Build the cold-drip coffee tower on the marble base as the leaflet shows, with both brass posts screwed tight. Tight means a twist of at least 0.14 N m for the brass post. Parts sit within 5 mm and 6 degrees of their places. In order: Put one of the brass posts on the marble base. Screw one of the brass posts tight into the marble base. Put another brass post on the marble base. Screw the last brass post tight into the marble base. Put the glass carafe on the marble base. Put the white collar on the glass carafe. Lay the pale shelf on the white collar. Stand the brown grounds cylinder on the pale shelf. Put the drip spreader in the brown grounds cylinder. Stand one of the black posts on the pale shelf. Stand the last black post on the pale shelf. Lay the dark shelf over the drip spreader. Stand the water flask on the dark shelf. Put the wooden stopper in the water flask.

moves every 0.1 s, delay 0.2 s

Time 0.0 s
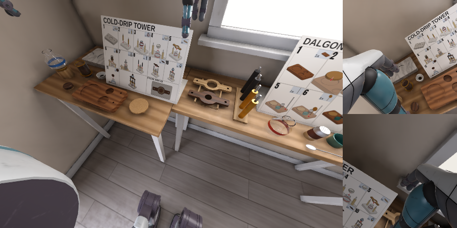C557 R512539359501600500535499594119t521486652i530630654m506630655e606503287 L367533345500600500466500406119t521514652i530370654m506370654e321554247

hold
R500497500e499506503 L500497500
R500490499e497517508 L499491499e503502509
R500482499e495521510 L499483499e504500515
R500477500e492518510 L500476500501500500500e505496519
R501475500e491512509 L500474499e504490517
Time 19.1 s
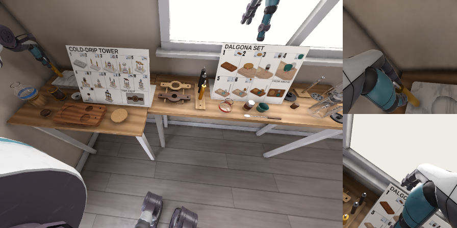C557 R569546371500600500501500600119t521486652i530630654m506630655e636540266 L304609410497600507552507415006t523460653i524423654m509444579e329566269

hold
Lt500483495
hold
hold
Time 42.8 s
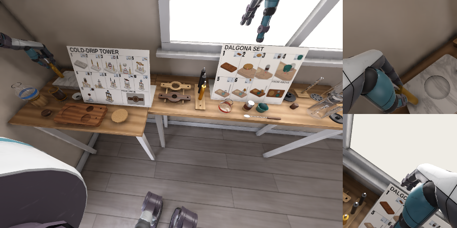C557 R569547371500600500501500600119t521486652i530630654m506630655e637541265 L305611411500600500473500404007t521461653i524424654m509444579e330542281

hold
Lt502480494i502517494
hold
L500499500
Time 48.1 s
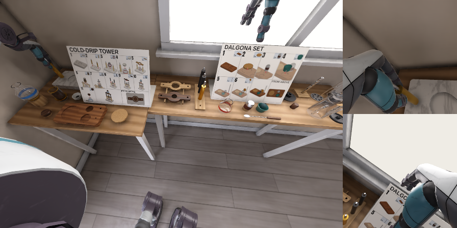C557 R569547371500600500501500600119t521486652i530630654m506630655e637541265 L304611410499600499531500405007t522461653i524424654m509444579e327552273

L501498501501529499500t501482494i502516494e503486512
L501498501500527499500t502483495i502515495
L502499501500526499500
L501498501500521500500i502515495
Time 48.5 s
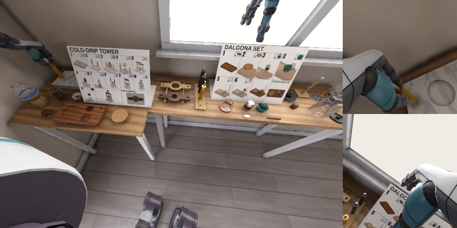C557 R569548371500600500501500600119t521486652i530630654m506630655e637541265 L305611411500600500493500400007t522461653i524424654m509444579e329547277

hold
hold
L501498500500500499500
hold
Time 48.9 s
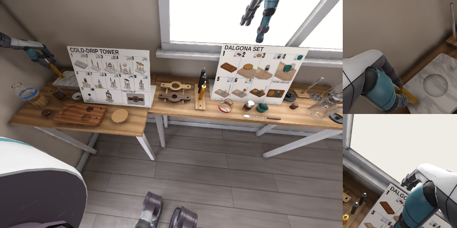C557 R569548371500600500501500600119t521486652i530630654m506630655e637541265 L304611411500600500470500405007t522461653i524424654m509444579e330541282

hold
hold
L501498500500493500500t501491498i501508498
L501498500500485500500t501500500i500501500
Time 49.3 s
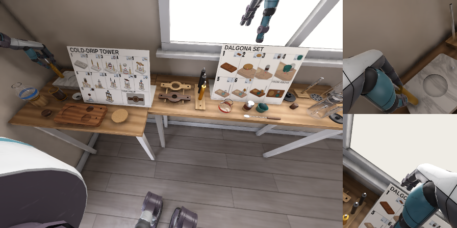C557 R569548371500600500501500600119t521486652i530630654m506630655e637541265 L304611411500600500470500405007t522461653i524424654m509444579e331540283

L500498500500476500500t501500500i500499500
L500499500500470500500t501500500
L500499500500467500500t501500500i500499500
L500499500501466501500t501501500i500499500
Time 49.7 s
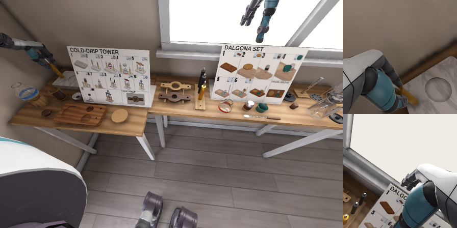C557 R569548371500600500501500600119t521486652i530630654m506630655e637541265 L305611411501600500505499400010t521464654i524422654m509444579e328550276

L499499500501464501500t501505500i499495500m500500501
L499500499501463501500t500505499i499494500m500500502
L499500499500462501500m500502509
L499501499500460501500m500501510
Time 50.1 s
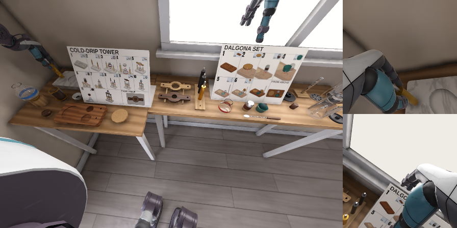C557 R569548371500600500501500600119t521486652i530630654m506630655e637541265 L304611411501600500546500411016t522467653i523418654m509444580e327552273

L499500500500458501500t499500500m500501509
L500501499499454501500m500500506
L501500499499450501500m500500503e521448548
L501499499499448501500m500499502
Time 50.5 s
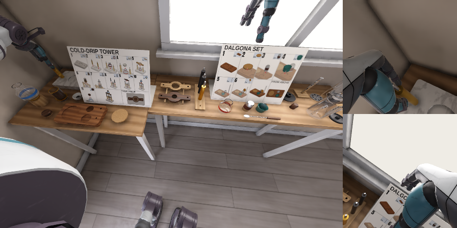C557 R569548371500600500501500600119t521486652i530630654m506630655e637541266 L304611410501600501592499460017t521469653i523416655m509446591e330541282

L501501500499448501500
L501500501499453501500
L502500500499470501500
hold
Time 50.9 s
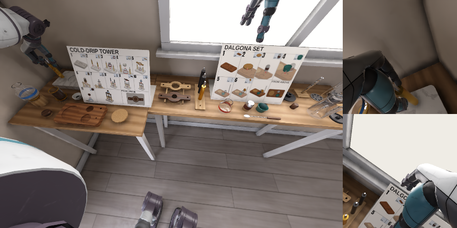C557 R569547371500600500501500600119t521486652i530630654m506630655e636541265 L304611410501600502598499520018t521468653i523416655m509445592e344524304

hold
hold
L500500500
hold
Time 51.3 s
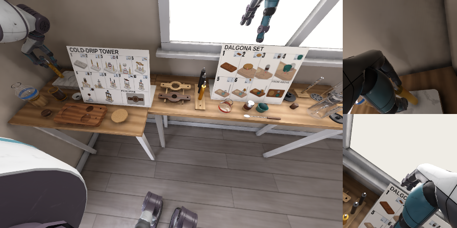C557 R569547371500600500501500600119t521486652i530630654m506630655e637541266 L304611410500600501595500530018t521468653i523416655m509445592e347523308

hold
L500500501
hold
hold
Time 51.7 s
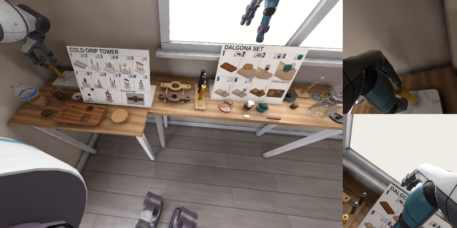C557 R569547371500600500501500600119t521486652i530630654m506630655e637541265 L304611410500600501595500530018t521468653i523416655m509445592e347523308

hold
L500501499499500500500t500499500i500501500
Lt500496500i500504500
L500500499
L500500499500501500500t500496500i500504500
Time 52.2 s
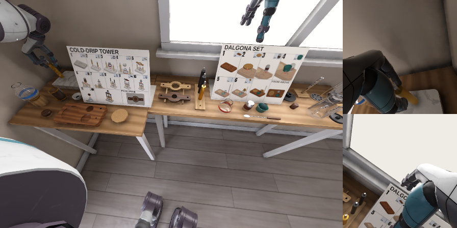C557 R569547371500600500501500600119t521486652i530630654m506630655e637541265 L304611410500600500595500530016t521467653i523417655m509445592e347523309

L499500500500507500500t500497500i500504500
L499500500500515500500t500497500i500504500
L498499500500529500500t500501500i500499500
L498499500500542500500t501494498i501505498m500500499
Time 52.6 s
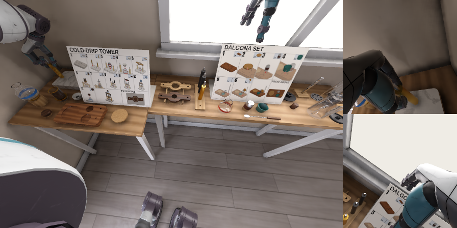C557 R569548371500600500501500600119t521486652i530630654m506630655e636541265 L304611410500600500598500520010t521464653i523422655m509445592e345523305

L498499500500549499500t502484495i503515495m500500496
L499500500501549499500t502474491i504525491
L499500501502548499500t502475491m500500496e476555452
L500500501502545499500m500500496
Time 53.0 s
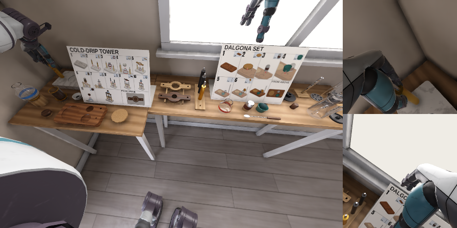C557 R569547371500600500501500600119t521486652i530630654m506630655e637541265 L304611410500600498591499459007t523462652i524425654m509445589e332537286

L499500501501543499500i504523491m500500496
L500499501501541499500t502476492m500500496
L500499501501538499500m500500496
L501500501501536499500
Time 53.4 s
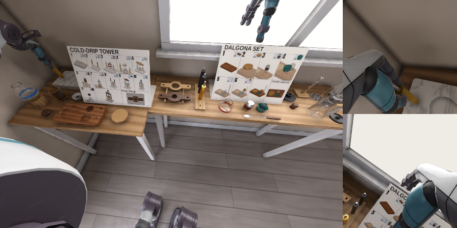C557 R569547371500600500501500600119t521486652i530630654m506630655e637541265 L304611410499600498544499410006t522461652i524425654m509445584e328550274

L501500501501534499500m500500496e501496504
L501500500501531498500
L501500500500528499500
L502500500500527499500m500499498
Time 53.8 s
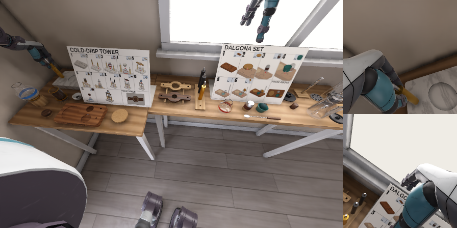C557 R569548371500600500501500600119t521486652i530630654m506630655e637541265 L304611411500600500500500400006t521461652i524425654m509445580e328550275

L502500500500526499500
L501499500500518499500
hold
hold
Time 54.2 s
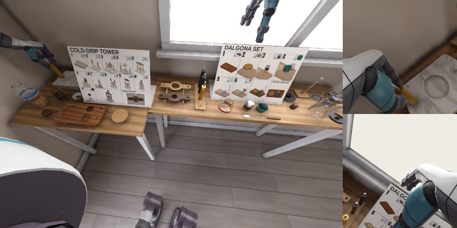C557 R569548371500600500501500600119t521486652i530630654m506630655e637541265 L305611411500600500471500404007t520461652i524425654m509444578e330541282

hold
L500500500500500500500t506476492
hold
hold
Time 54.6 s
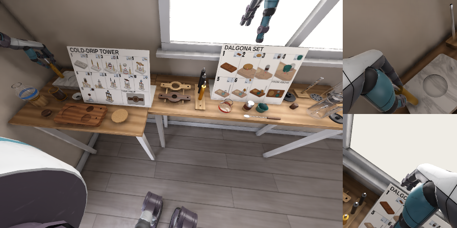C557 R569548371500600500501500600119t521486652i530630654m506630655e637541265 L304611411500600500470500405007t520461652i524425654m509444578e331540283

hold
L501500499500499500500t505477493i504522492
L501500499499493500500t503489497i502511497
L501500499499486500500t500501500i500501500
L501500499499477500500i499500500
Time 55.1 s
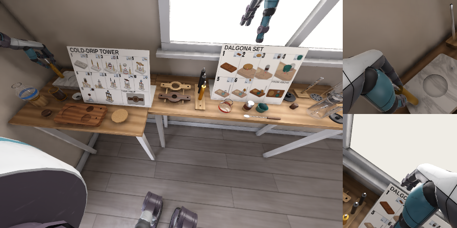C557 R569548371500600500501500600119t521486652i530630654m506630655e637541265 L304611411500600500471500404007t520461652i524425654m509444578e330542282

L500500499500470501500t501501500i500499500
L499500499500467501500
L498500500500465501500t501501500i500499499
L498499500501463501500t500503500i499498499
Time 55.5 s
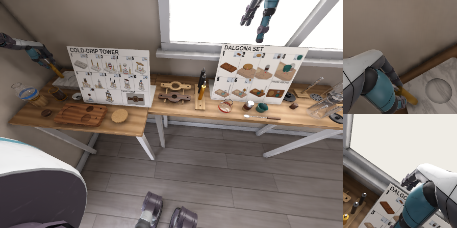C557 R569548371500600500501500600119t521486652i530630654m506630655e637541265 L305611411501600499510499401010t520463652i524422654m509444578e328552275

L499499500501462501500i499498499
L500500499500461501500
L500500500500459501500t501502501i500498501m500501506
L500500500500457502500i499497501m500503509
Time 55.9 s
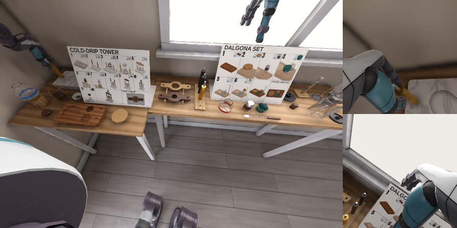C557 R569548371500600500501500600119t521486652i530630654m506630655e637541265 L304611410501600500553499415013t520466652i523420653m509444578e328551274

L500500499499455502500m499501510
L501499499499452501500t501501500i500498500m500502505
L501499500499450501500m500501504e533444556
L501499500499451501500i500499500m500500503
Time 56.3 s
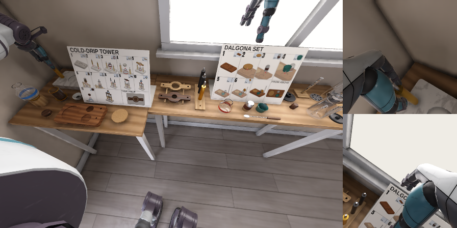C557 R569548371500600500501500600119t521486652i530630654m506630655e637541265 L304612410501600500592499461016t520467653i523417654m509446588e333535287

L502501500498454501500
L502500501498469501500m500499502
Lm500499502
L500499499499497501500
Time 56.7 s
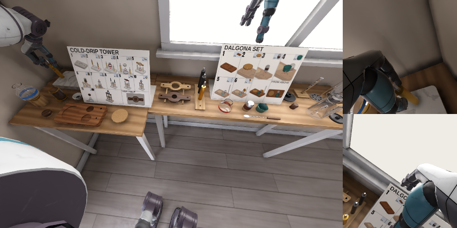C557 R569548371500600500501500600119t521486652i530630654m506630655e636541265 L304611409501600500596499528017t521468653i523416654m509447591e347522307

hold
hold
hold
hold
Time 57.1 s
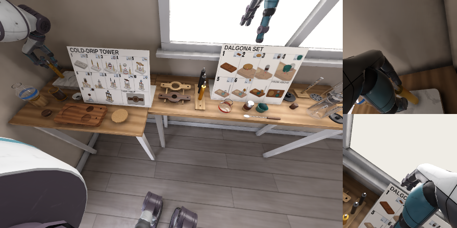C557 R569548371500600500501500600119t521486652i530630654m506630655e637541266 L304611410500600500595500530017t521468653i523416654m509446593e348522309

Lt500498500i500501500
L500500500t500496500i500505500
Li500508500
Lt500497500i500503500
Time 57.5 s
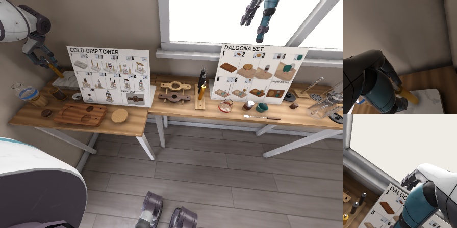C557 R569548371500600500501500600119t521486652i530630654m506630655e637541265 L304611409500600499595500530015t521466653i523417654m509446593e348522309

Lt500497500i500504500
Lt500497500
Lt500500501
Lt501493498i501507498m500500499
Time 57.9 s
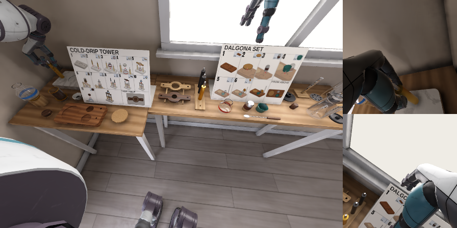C557 R569548371500600500501500600119t521486652i530630654m506630655e637541265 L304611410500600499595500530009t521463653i524423655m509446593e348522309

Lt502483495i503516495m500500496
hold
Lt502482495i503517495m500500496
Lt502481494i503518494m500500496
L499500501500503500500t502480494m500500496
L499500501500510500500t502481494m500500496
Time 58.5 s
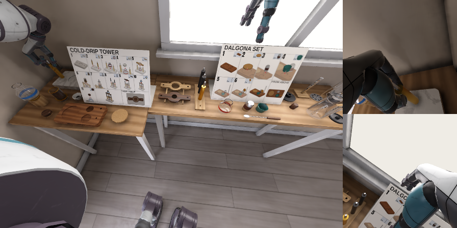C557 R569548371500600500501500600119t521486652i530630654m506630655e637541265 L304611409500600499595500530006t521462653i524425654m509446587e348522309

L498499501500521500500m500500496
L497499501501534500500t503480494i502519494m500500496
L498498501501544500500i502518494m500500496
L498498501501548499500t504481494i503516494
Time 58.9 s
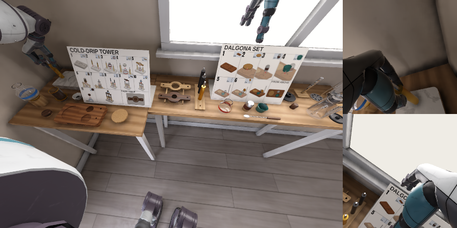C557 R569548371500600500501500600119t521486652i530630654m506630655e636541265 L304611409500600498599500510006t520462653i524425654m509445583e341524300

L499498502501549499500t502483495i502514495m500499498
L500498502502547499500t502485496i502512496e479557454
L500498502502544499500i501511496m500499499
L499498501502542499500i502512496
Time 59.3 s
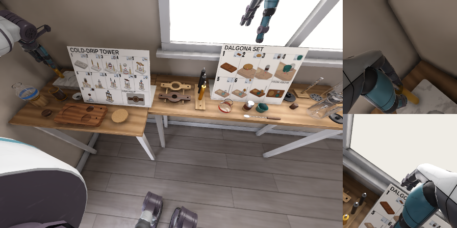C557 R569548371500600500501500600119t521486652i530630654m506630655e637541265 L305612410500600498585499447007t522462653i524425654m509445579e330544280

L500497501502540499500
L501497501501537499500t502484496i502514496
L501498501501536499500
L502498501501533499500
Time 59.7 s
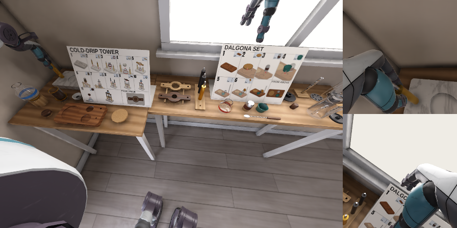C557 R569547371500600500501500600119t521486652i530630654m506630655e637541265 L304612410500600499541499409007t522462653i524424654m509444579e328553273

L502498501501528499500t501486496i502514496e502487509
L502498501500525500500t502488496i502512496
L502498500500523500500t502490497i502510497
L502498500500523499500t502490497i501509497
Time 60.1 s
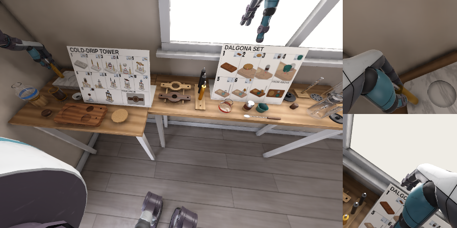C557 R569548371500600500501500600119t521486652i530630654m506630655e637541265 L304612411500600500498500400007t521461653i524424655m509444579e329549277

L502498500500518499500
L501497500t503488497i502511497
Lt503485496i502512496
Lt503484496i502514496
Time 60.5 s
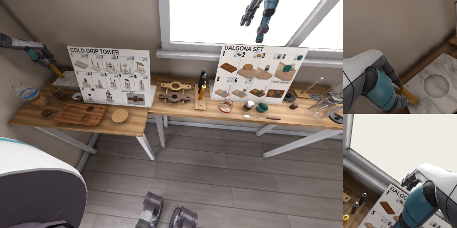C557 R569548371500600500501500600119t521486652i530630654m506630655e637541265 L304612411500600500470500404008t521462653i524424655m509444579e331541283

L502498499499501500500t503484495
Lt503484496
L502498500t502485496
Lt503486496i502513496
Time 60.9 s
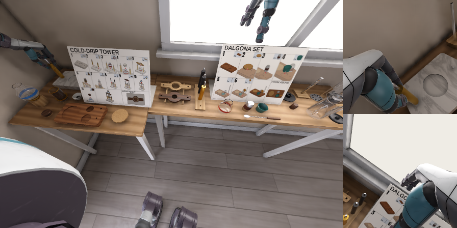C557 R569548371500600500501500600119t521486652i530630654m506630655e637541265 L305612411500600500469500405007t521461653i524424655m509444579e331540283

Lt503487497i502511497
Lt503489497i502510497
L501499500500500500500
Li501510497
Lt502489497
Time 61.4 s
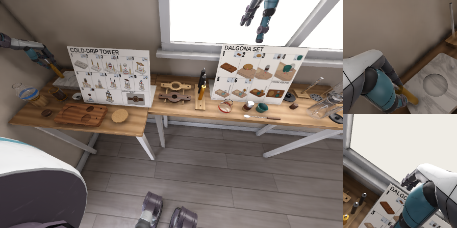C557 R569548371500600500501500600119t521486652i530630654m506630655e637541265 L304612411500600500469500405007t521462653i524424655m509444579e331539284

L501499499
L501499499499497500500t501493498i501506498
L502499499499490500500t500499500i500501500
L502498499500483500500t500501500i500499500
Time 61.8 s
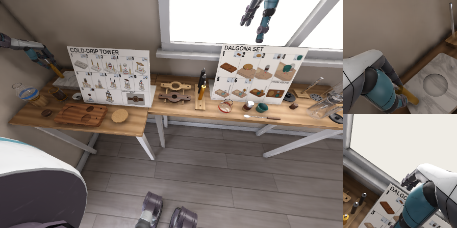C557 R569548371500600500501500600119t521486652i530630654m506630655e637541265 L304612411500600500470500404008t521462653i524424655m509444579e331540283

L501498499500474500500t501501500
L499499499500469500500i500499500
L499500499500466501500t501501500i500499500
L499501499500465501500t501504500i499496500
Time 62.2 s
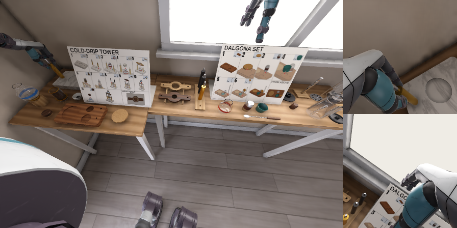C557 R569548371500600500501500600119t521486652i530630654m506630655e637541265 L305611411501600499502499400011t521464653i524422655m509444579e328551276

L499500499500463501500t501505500i499493500m500500502
L499501499500462501500t500503500i499494500m500501509
L499500499500460501500i500497500m500500507
L499501499500458501500m500501505
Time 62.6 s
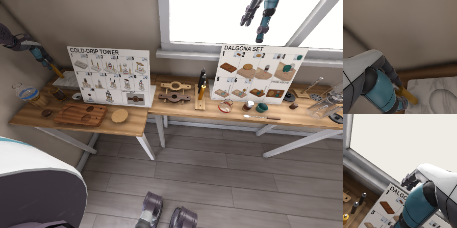C557 R569548371500600500501500600119t521486652i530630654m506630655e637541265 L304611411501600499550499413018t522468653i523416655m509445581e328553274

L500500500500456502500m500500503
L500501499499453502500
L500500499499450501500m500500503
L500500499499450501500m500500503e536447560
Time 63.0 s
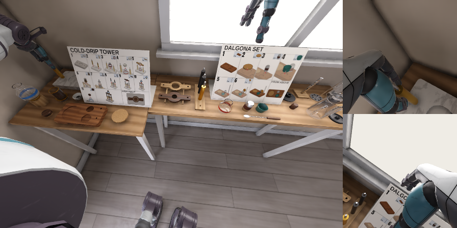C557 R569548371500600500501500600119t521486652i530630654m506630655e637541266 L305612410502600500591499457018t521468653i523416655m509445588e331539284

L501500500498452502500
L502501499498458502500m499500503
L502500501499474502500
L500500499499490501500
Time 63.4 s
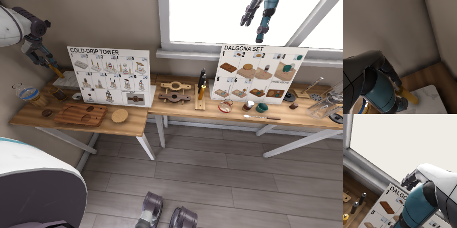C557 R569548371500600500501500600119t521486652i530630654m506630655e636541265 L304611410501600501596499527017t521468653i523416655m509446591e345522306

Lm500500501
hold
L500500500
Lt500499500i500502500
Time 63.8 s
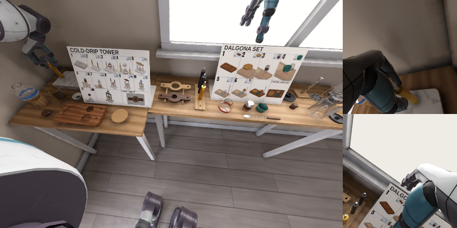C557 R569548371500600500501500600119t521486652i530630654m506630655e637541266 L304611410500600500595500530017t521468653i523416655m508446593e348522310

Lt500495500i500505500
Li500506500
Lt500495500i501506500
Lt500495500i501505500
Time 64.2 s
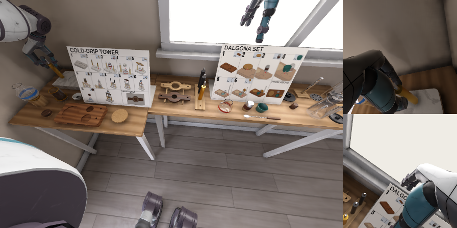C557 R569548371500600500501500600119t521486652i530630654m506630655e637541265 L304611410500600500595500530012t521465653i523420655m508446593e348522309

Lt500496499i501505499
Lt501488496i502512496m500500497
Lt501485495i502515495m500501496
Lt501487496i502513496
Lt501483495i502516495m500500496
